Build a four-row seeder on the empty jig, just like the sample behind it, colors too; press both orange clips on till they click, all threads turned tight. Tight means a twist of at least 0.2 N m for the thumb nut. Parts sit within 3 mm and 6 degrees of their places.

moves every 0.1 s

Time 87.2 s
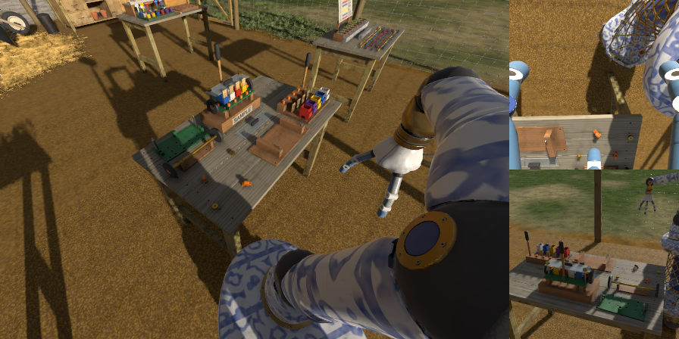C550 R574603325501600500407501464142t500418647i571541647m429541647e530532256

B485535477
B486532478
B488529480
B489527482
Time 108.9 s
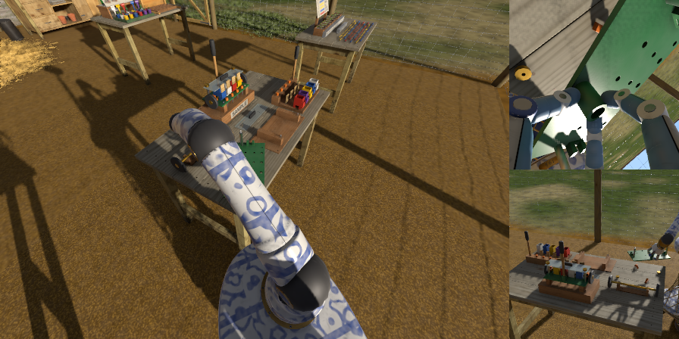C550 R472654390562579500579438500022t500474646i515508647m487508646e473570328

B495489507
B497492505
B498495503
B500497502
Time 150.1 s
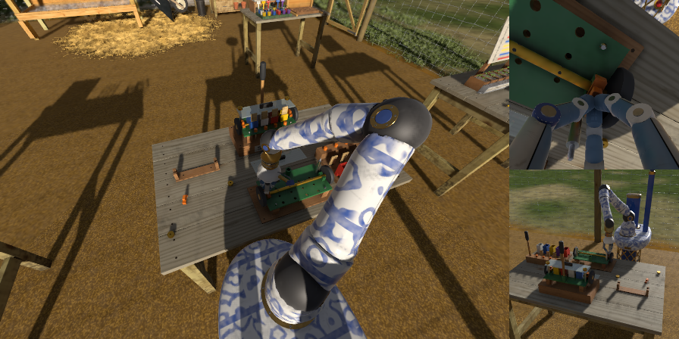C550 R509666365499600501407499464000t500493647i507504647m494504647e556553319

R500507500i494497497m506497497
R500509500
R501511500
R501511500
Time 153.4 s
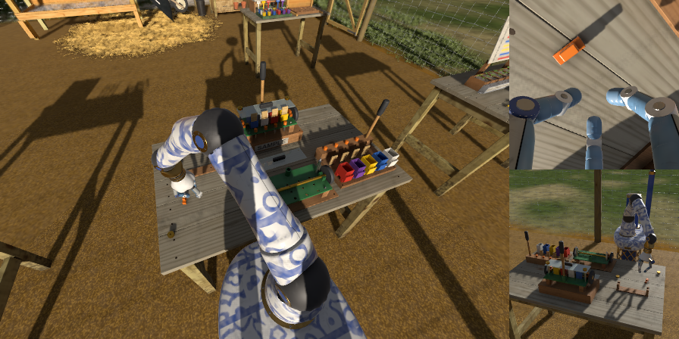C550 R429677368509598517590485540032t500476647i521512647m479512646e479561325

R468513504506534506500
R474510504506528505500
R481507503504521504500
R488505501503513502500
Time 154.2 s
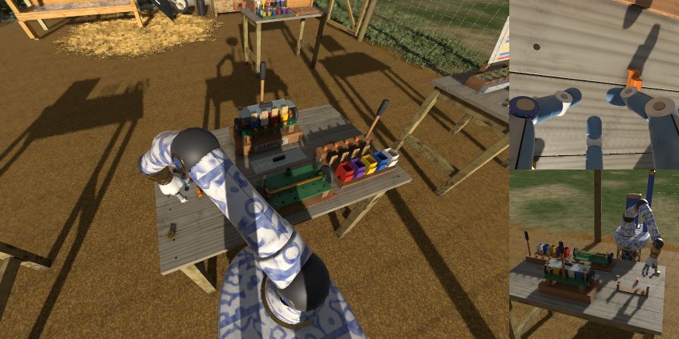C550 R418681369510598520599490502032t500476647i521512647m479512646e467570322

R507499504500495500500
R514499509500490500500
R520499514500486500500
R522500515500484500500e521492513
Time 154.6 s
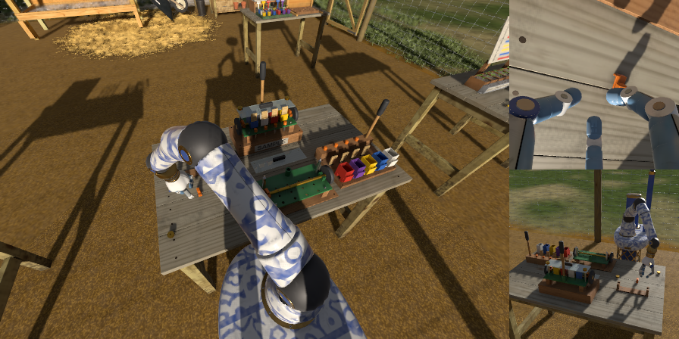C550 R424681374507598521598490517032t500476647i521512647m479512646e470568324

R522500515500483500500
R520500514500485501500
R515500511500488500500
R511500508500492500500
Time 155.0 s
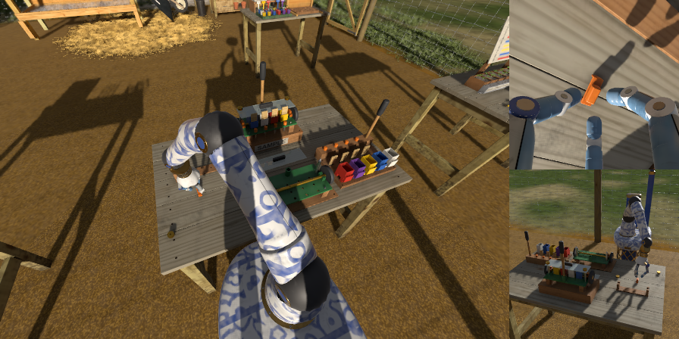C550 R431681379502597522593490536032t500476647i521512647m479512646e478566328

R506500504500496500500
hold
hold
hold
R500508501500499500500
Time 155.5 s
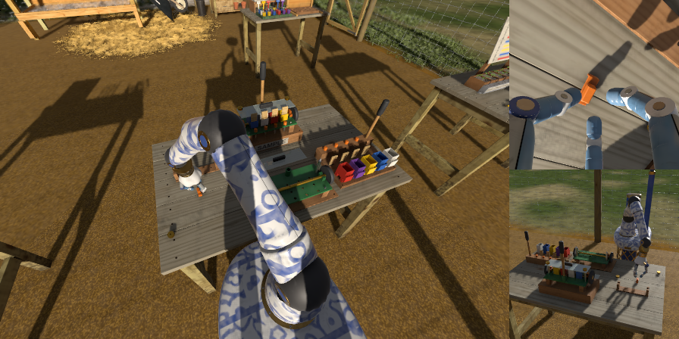C550 R432681379502598522592490538032t500476647i521512647m479512646e480565329

R500517501t500503500i498498500m502499500
R500520501t500505500i496497500m504498500
R501517500
R500509500t500505500i495498500m504497500
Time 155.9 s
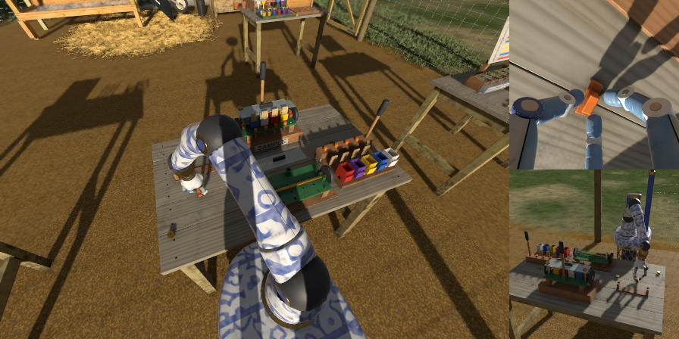C550 R433688380502598522592489539026t500479647i518510647m482511647e477569331

Rt500505500i495498500m504497500
R500500500t500505500i495498500m504497500
Rt500500499i495497500m504497500
Rt500499500i500499500m505497500
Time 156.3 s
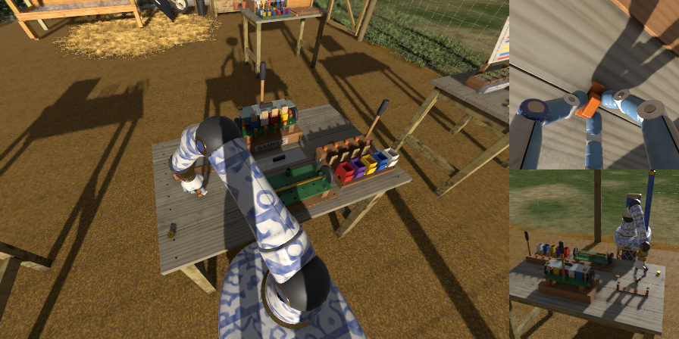C550 R432689380502598522592490539018t500483647i514509648m485509647e477570331

Rm505497499
Ri501500499m506497499
Rm506496499
Rt500502499i498499499m501499499
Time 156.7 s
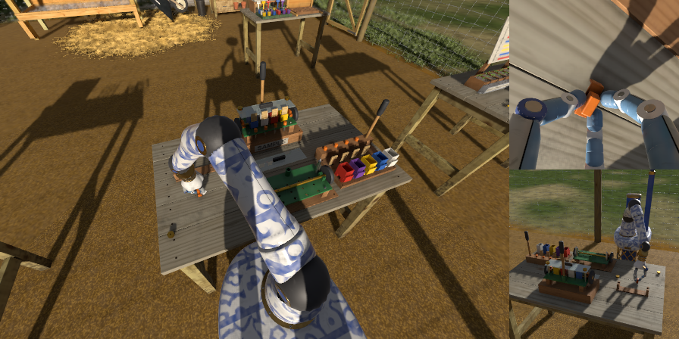C550 R433689380502598522592490539016t500481647i514508647m490507647e477570331

Rt500508497i490494496m508494495
R500498500t500515493i483490490m515490489
R500490500t500519490i479487486m520486485
R500480500i485489489m516487487
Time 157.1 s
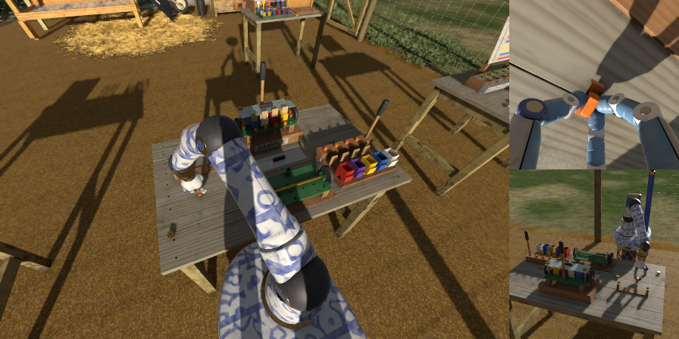C550 R433687380502597522592490539007t500483646i507506644m494507645e478569330

R500468499t500519490i488489491m514486488
R500460500t500518491m513485489
R501459500e516480492
R501463500
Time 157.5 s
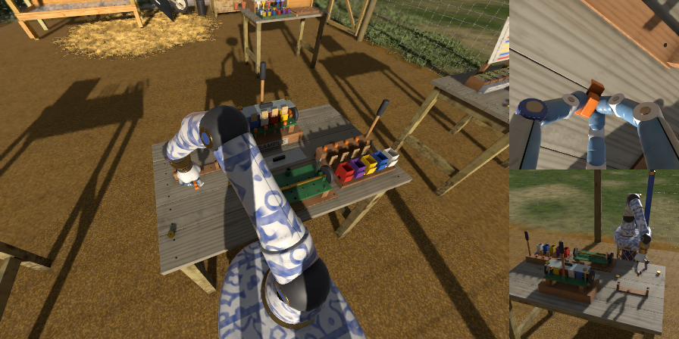C550 R433672380501597522592490539007t500483646i507506644m495507645e483561327

R500472500i489488492m512484489
R500481500
R500490500m511483489
hold
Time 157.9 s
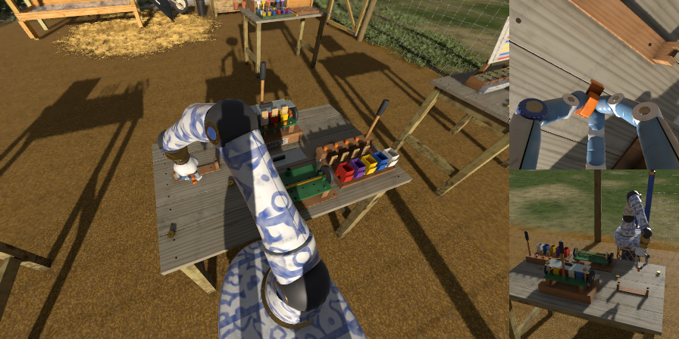C550 R433664380501597522592490539007t500483646i507506644m495506645e485557324

hold
hold
Ri490488492m511482489 B500498500
B500494500
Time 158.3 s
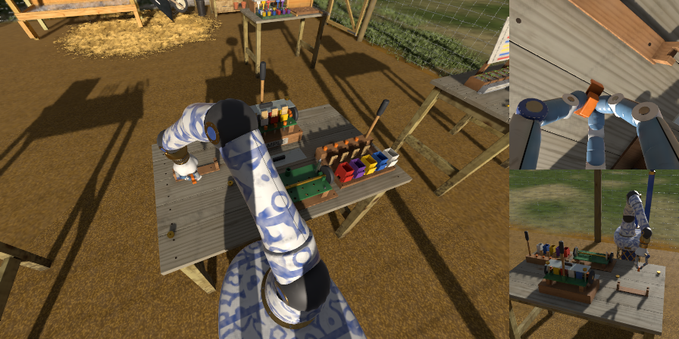C550 R433664380502597522592490539007t500483647i507505644m495506645e485557325

B500487500
Rt500519490i491488492m510482489 B500479500
B500472500
B501466500
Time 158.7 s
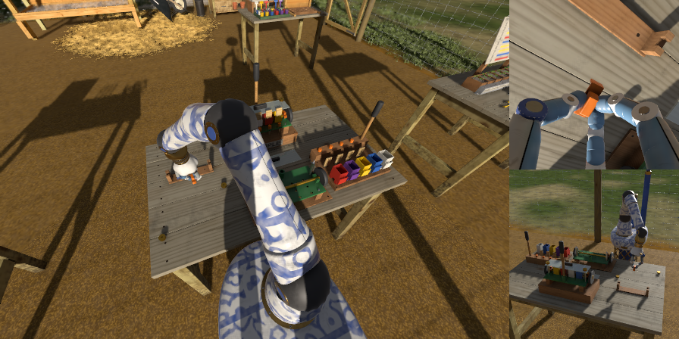C550 R433664380502597522592490539007t500483647i507505644m495506645e484557324

Rm509481489 B501459500
Ri492489493 B501453500
B500448500
B501444500
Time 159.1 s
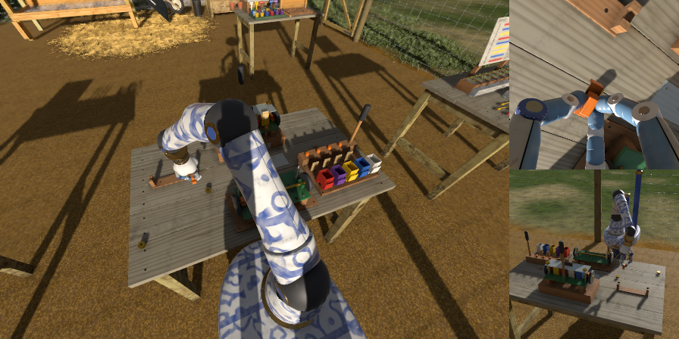C550 R433664379502597522592490539007t500482647i507505644m495505645e483557323

B501440500
B501436500
Rt500520489i493488493m508481489 B500435500
B501434500
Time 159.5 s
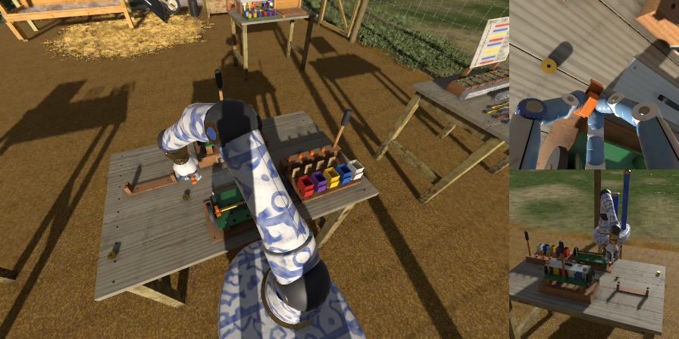C550 R433664380502597522592490539007t500482647i507505644m495505645e482557323

B501434500
B501434500
Ri494488494m508482490 B501434501
R501499500 B501436500
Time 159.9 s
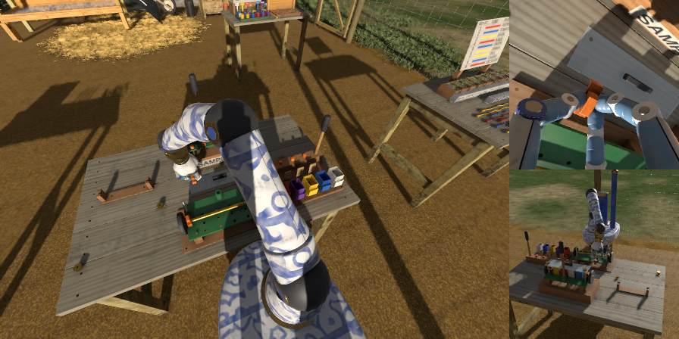C550 R432663380502597522592490539007t500482647i507505644m495505645e482557323

B501440500
B501444500
B500448500
B500452500
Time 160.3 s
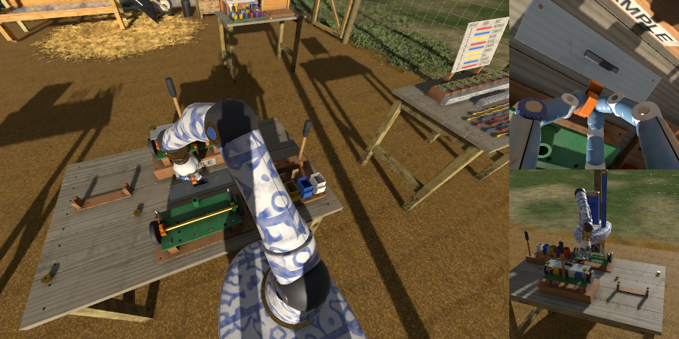C550 R433664379502598522592490539007t500482647i507505645m495505645e483557323

Rt500521489i495487494 B501459500
B501465500
B500471500
B500479500
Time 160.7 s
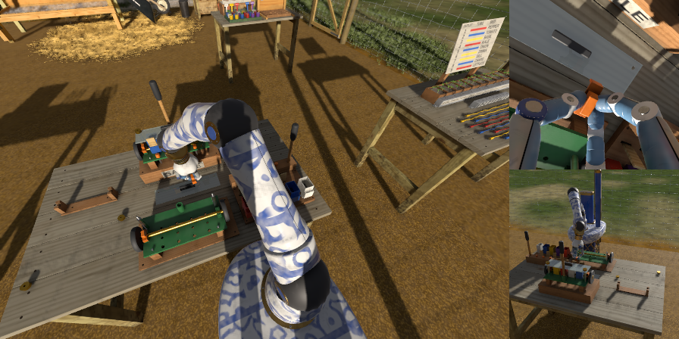C550 R432663380502598522592490539007t500482647i508505645m495505645e484557324

B500486500
B500493500
hold
hold
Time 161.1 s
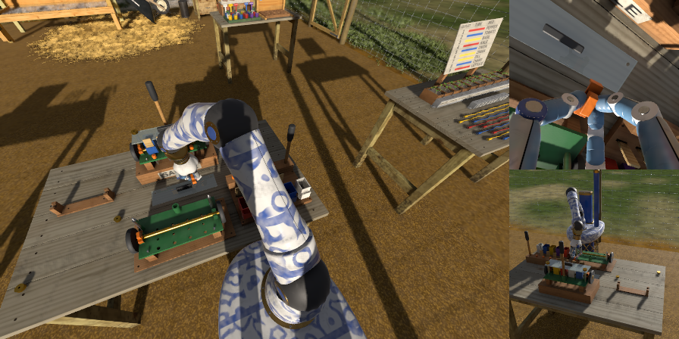C550 R433663380502597522592490539007t500482647i508505645m495505645e485557325

hold
hold
R504498488501500498500
R508496474502501496500
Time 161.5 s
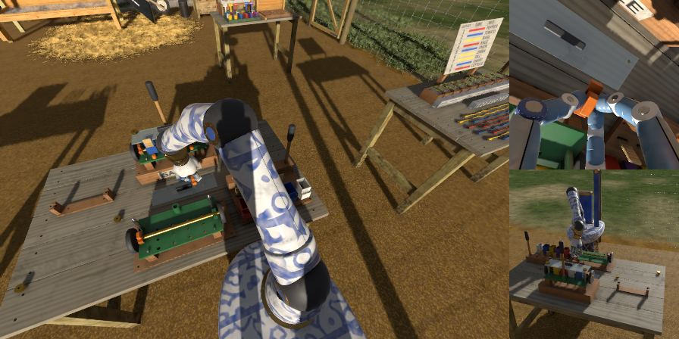C550 R434663376503597523591488539007t500482647i508505645m495505645e485556323

R512494461503501494500
R514493455503501493500
R517493452503502492500t500521488i495487494m507483491
R518493452504502491500
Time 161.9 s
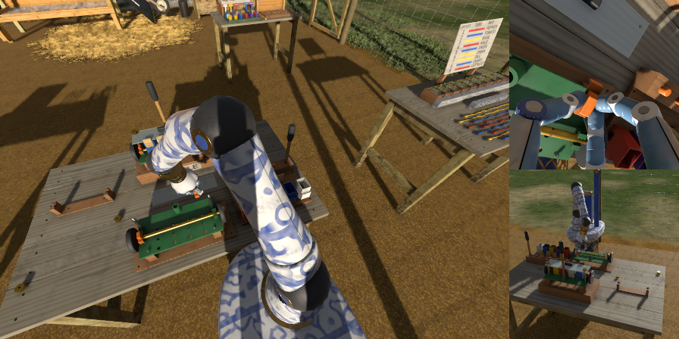C550 R440660358513595528591477536007t500482646i508505645m495505645e484547311

R520495453504502490500e500487473
R523497457504502490500
R527501468505502489500
R528505480505502489500
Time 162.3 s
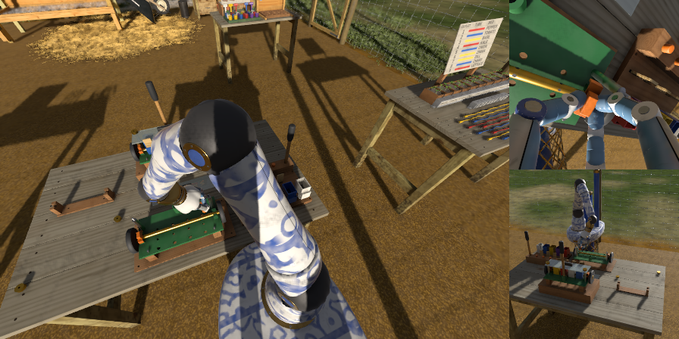C550 R450660342526590534587463532007t500482646i508505645m495505645e484542300

R524508494503502491500
R518508502502501494500
R510505504501501496500
hold
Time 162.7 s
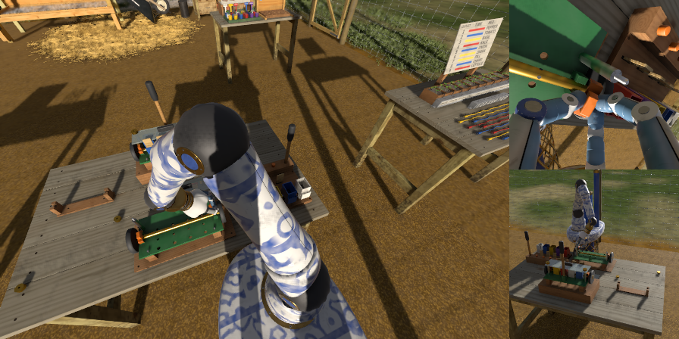C550 R457662342534587536585455529007t500482646i508505645m495505645e482543300

R500500500
hold
hold
R500502500500499501500
R501504500499499502500
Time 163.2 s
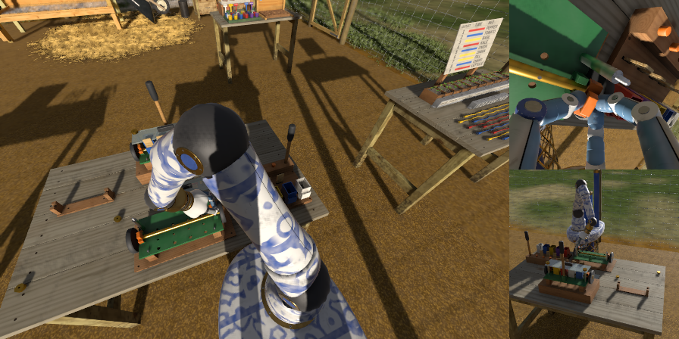C550 R457663342533587536585456530007t500482646i508505645m495505645e482544300

R501505499
R501506499499500502500
R501506500
R501505500
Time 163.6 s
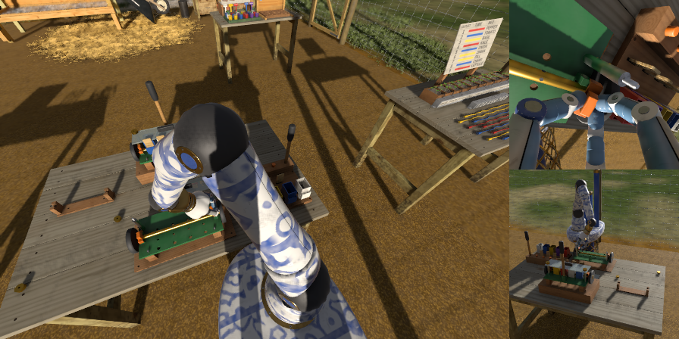C550 R457665342531588535586458530007t500482646i508505645m495505645e482544300

R500505500
R500505500
R500505500
R500505500
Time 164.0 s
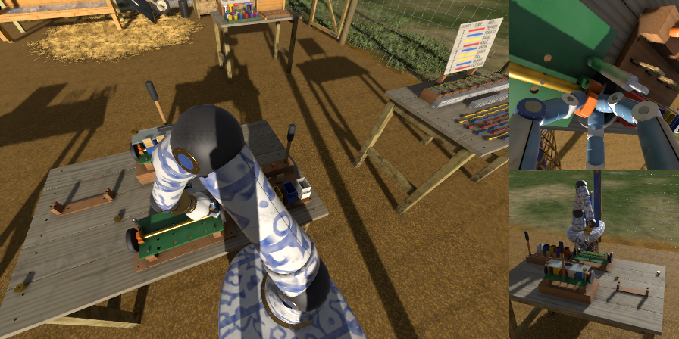C550 R457668342531588535585458530007t500482646i508505645m495505645e480545301

R500504500
R500503500
hold
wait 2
Rt500513494i496494497m504491495
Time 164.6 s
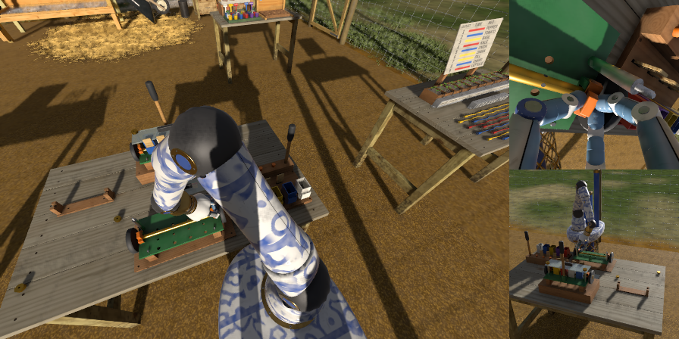C550 R457669342531588535585458530007t500482646i508505645m495505645e479546302

Rt500501500i500499500m500499500
Rt500499500i501500500m499500500
Rt500498500i502500500m498501500
Rt500499499i502501500m498501500
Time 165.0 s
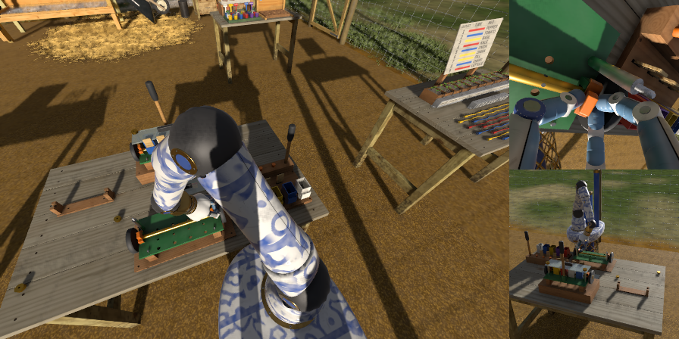C550 R457669342531588535585458530010t500480647i509506645m494506645e479546302

Rt500498499i503501500m497501500
Rt500498499i503501500m497502500
Rm496502500
hold
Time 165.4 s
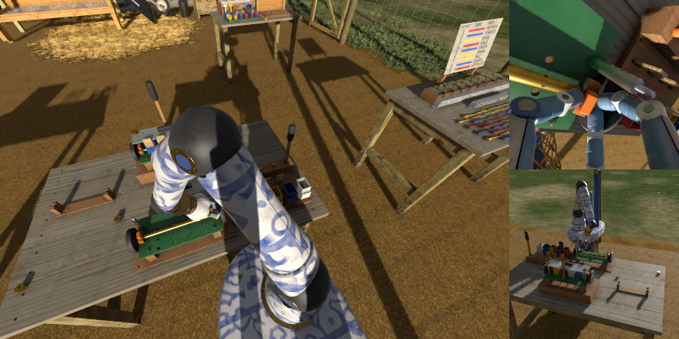C550 R457669342531588535585458530015t500478646i512507645m492506644e479546302

Rt500501500m497503501
R501498500t500503500
R501494500
R501491500t500503500
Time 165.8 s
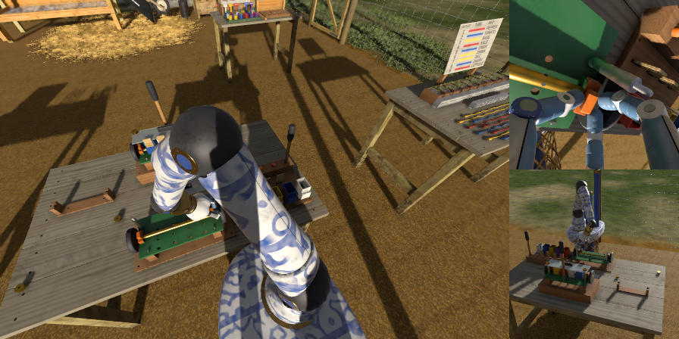C550 R457668342531588535585458530015t500479646i512507645m490507645e480545301

R500490501
R500490501t500499500i499499501m500499502
R501490500
R501492500i498499501m501497501
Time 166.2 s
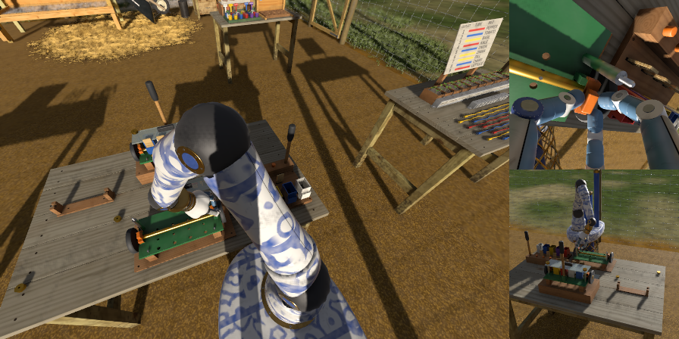C550 R457664342531588535585458530016t500479646i512507646m489507646e483543300

R500496500i497498500m503497500
Ri496498500m504497500
Rm504497500
Ri496498500m500500499
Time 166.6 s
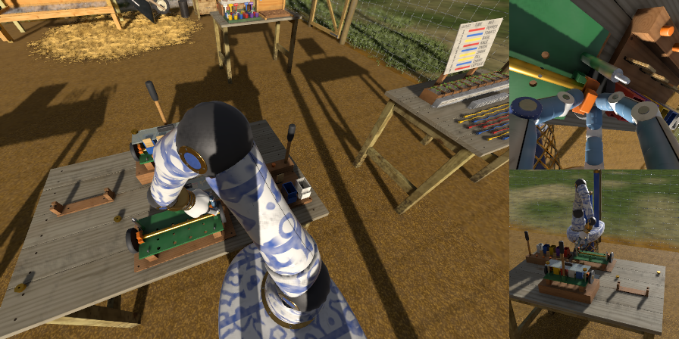C550 R457663342531588535586458530012t500478646i509505646m492505647e483543299

R500501500500500499500t500500501i496498500
R500502500501502497500i496498500
R500503500502504496500t500504499i495497497m506497498
R499504500501503497500t500516492i482489486m520488487
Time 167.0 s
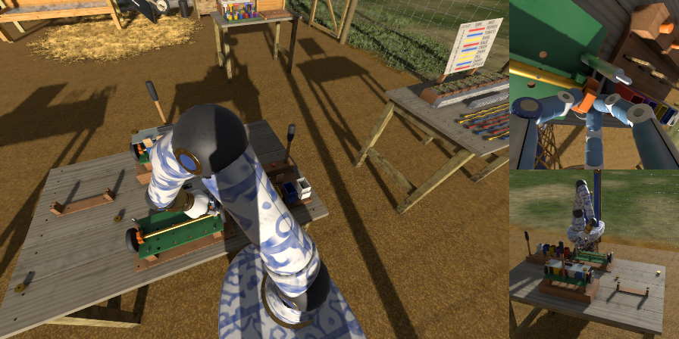C550 R457663342534587535585455528011t500477647i506504647m491505646e481544300

R500505500501502498500t500527485i471483473m531482475
R500505500t500529482i468482468m532481469
R500505500500500500500i468482468m532482469
R500504500i468482469
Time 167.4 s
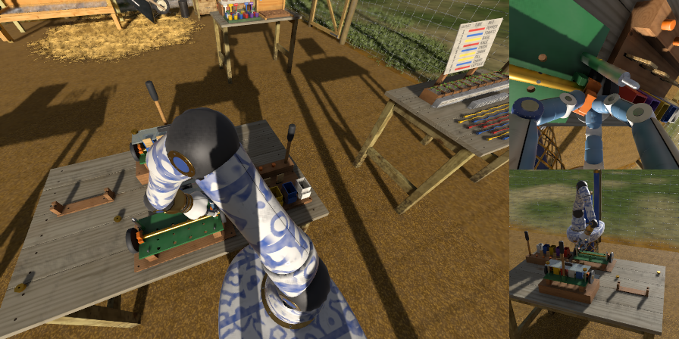C550 R457666342537586535584453526004t500481645i505503645m495503645e478546301

R500504500
R500505499t500527484m531482470
R500504499
hold
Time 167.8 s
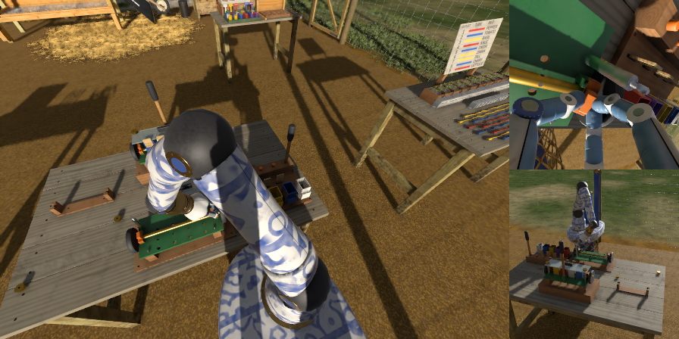C550 R457667342537586535584453526004t500481645i505503645m495503645e477547301

hold
Rt500522487i473485476m526485477
Rt500509496i489494493m511494493
Rt500499500i500500501m500500501
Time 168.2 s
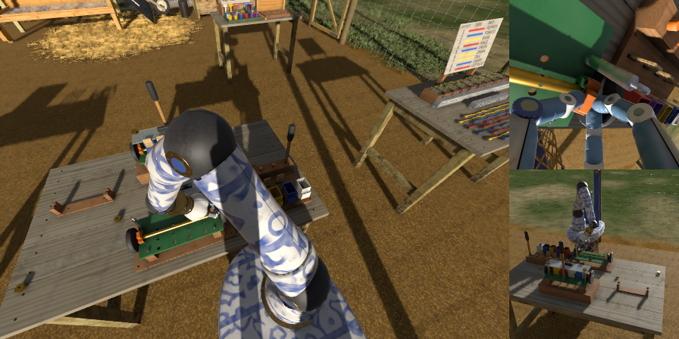C550 R457667342537586535584453526006t500480646i505503645m495503645e477547301

Rt500499500i501501500m499501500
Rt500499500i501501500m499501500
Ri500500499
Ri500500499m500500499
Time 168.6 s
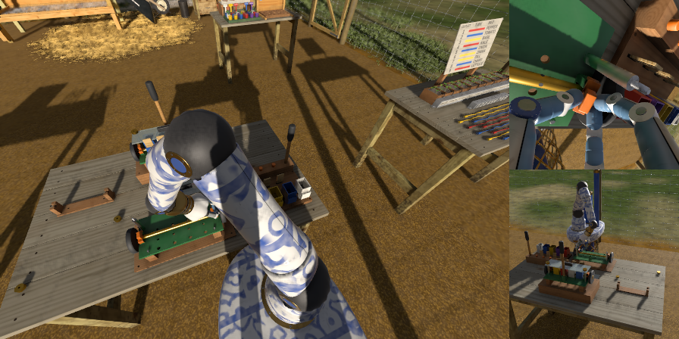C550 R457667342537586535584453526010t500478646i507504646m493505646e477547301

R499500500t500494500i507504500m493504500
R498500500t500492500i512507500m488506500
Rt500492500m489506501
R499500499t500498500i510504501m490504501
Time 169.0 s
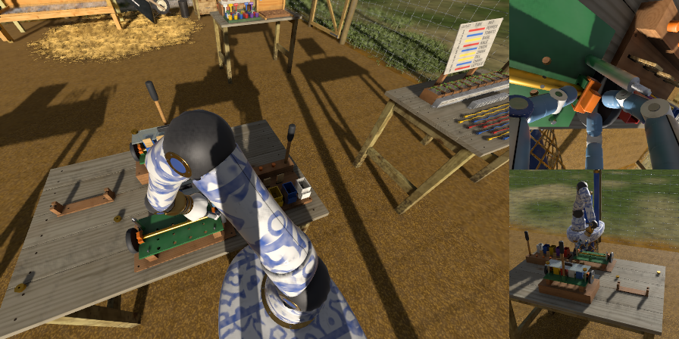C550 R456668342537586535584453526030t500470646i517510646m484509645e477547301

R500497499t500502501i505502501m493503502
R500493500t500505501i502501501m494503502
R501490500t500505500m495503501
R501489501t500502500i498499500m500502501
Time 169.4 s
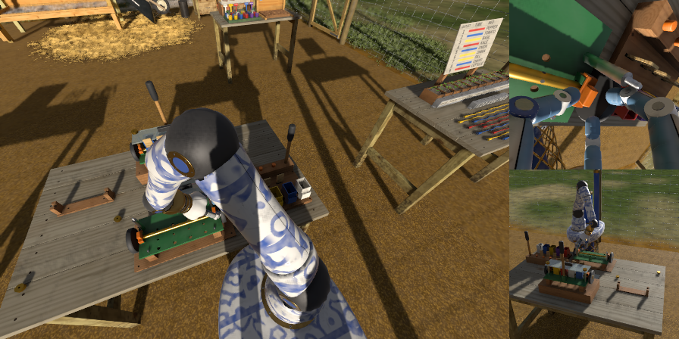C550 R456665342537586535585453526033t500475647i520512647m478511647e478546301

R501490501t500506500i495497500m505499500
R500491500m505498500
R500494500t500505500i495497500m506497500
Rt500506500i495497500m505497500
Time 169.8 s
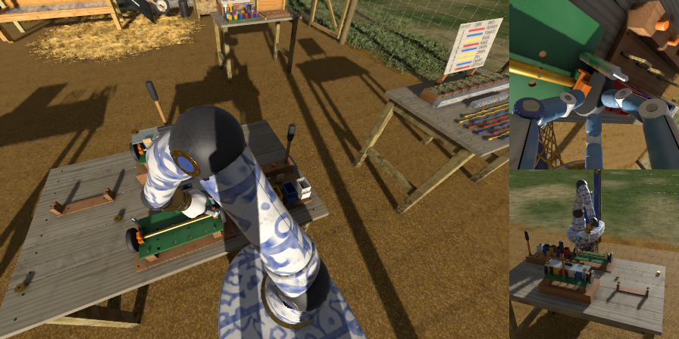C550 R456662342537586535584453526022t500480647i515509647m483510647e481544299

Rt500505500i495497500m505497500
R500500500t500505500i495497500m505497500
Rt500506500i495497500m505497500
Rt500505500i495497500m505497500
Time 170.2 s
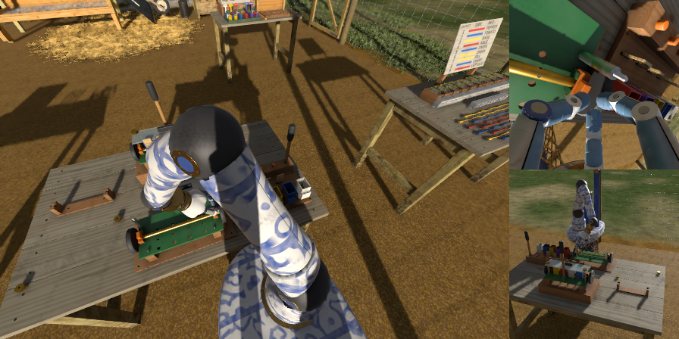C550 R456662342537586535584453526009t500487647i510505647m489506647e481544299

Rt500505500i495497500m506497500
Rt500506499i494497499m506497499
R500500500498500502500t500505500i496498499m506497499
R500500501495500505500t500505500
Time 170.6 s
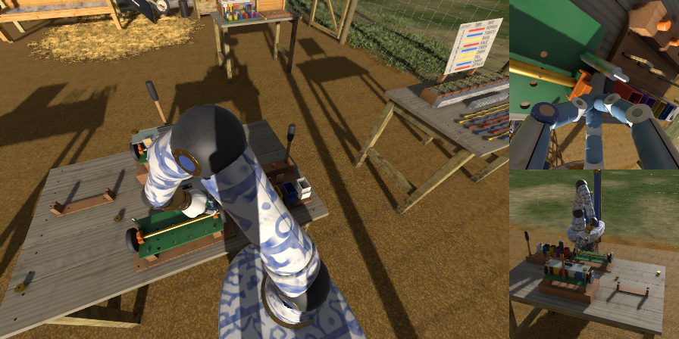C550 R456662342535587533585455527000t500492647i506504648m493504648e481544300

R502501502492500509500t500504498i493496496m507496496
R502502502489500512500t500505497m507496496
R503502502487500513500m507496496
R502502503487500513500e526494514
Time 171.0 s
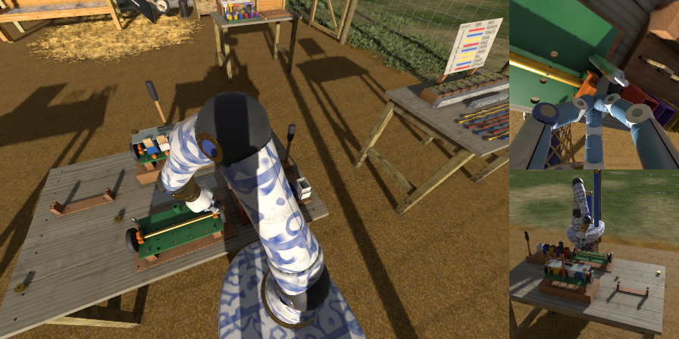C550 R457663342520596519591474532000t500492647i506503647m494504647e489541302

R502502502487500513500
R502502502487500513500
R502502502489500512500
R501502502492500509500
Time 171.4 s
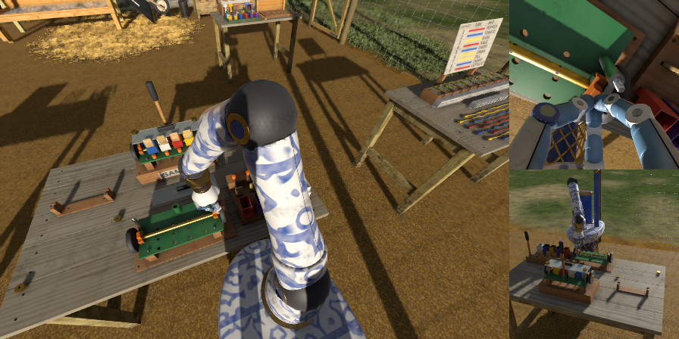C550 R457664343504600503594495535000t500492647i506503647m494504647e498540308

R501504501495500505500
R500505501
R500506500499500501500
R500507500
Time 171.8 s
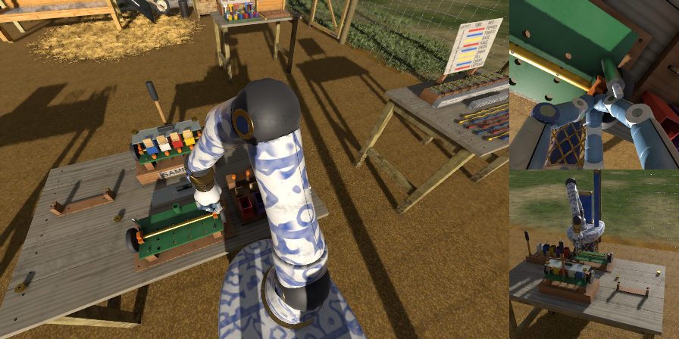C550 R457666343500600500594500535000t500492647i506503647m494503647e500541311

R500508499i494496497m506496497
R500510499
R500511499t500504498
R500511500
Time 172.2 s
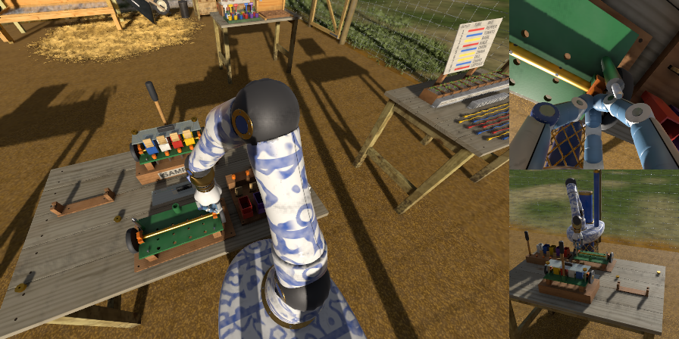C550 R457666343500600501594500535000t500492647i506502647m494503647e499541311

hold
Ri494498497
Rm505498498
R499504499500499500500
R500493500500498500500i494498498
R503483503500490500500t500502498i496499498m503498498
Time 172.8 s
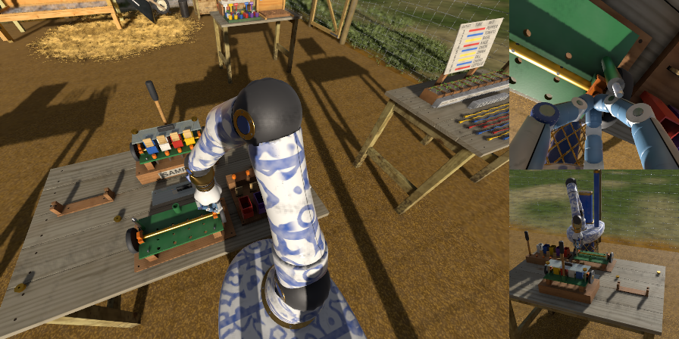C550 R457664343500600501593499537000t500492647i506503647m493503647e500541310

R508477507500478500500t500495499i504503499m496502499
R513480514499467500500t500487500i512507500m488507500
R517486521499462500500t500485500i515509500m486508500
R517493527499460500500e518503514
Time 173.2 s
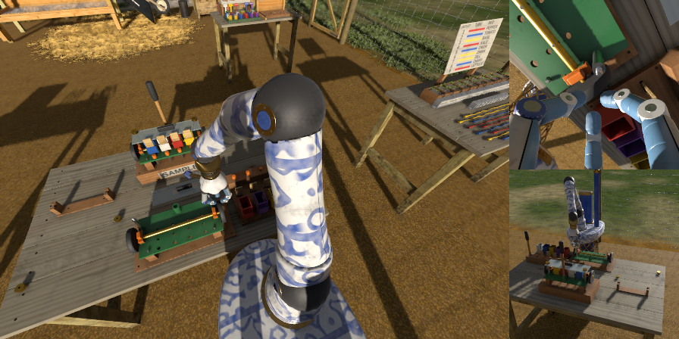C550 R463657350500600500565500576024t500479647i517510647m483509647e507539309

R514499530500459500500t500495500i506504500e516508520
R511505532500459500500e513512525
R509508533500460500500e512515527
R507510535500460500500e511518530
